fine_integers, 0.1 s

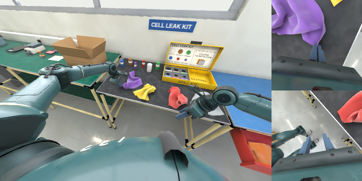R 410 -130 910, 1 43 -90, 86 -46 -21, 40. L 611 317 822, 22 -12 -97, -97 6 -23, 2. Base. Head 17 46. Camera 106 24 1344, 67 21 -72, 30 -96 0
40962,-13032,91013,-23790,-13659,-3235,4005,61100,31674,82202,-20624,22310,-3733,197,0,0,0,2998,8000

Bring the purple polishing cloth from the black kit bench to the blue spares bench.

40961,-13030,91013,-23791,-13688,-3233,4005,61088,31716,82554,-20611,22306,-3671,305,0,19,0,3007,7998
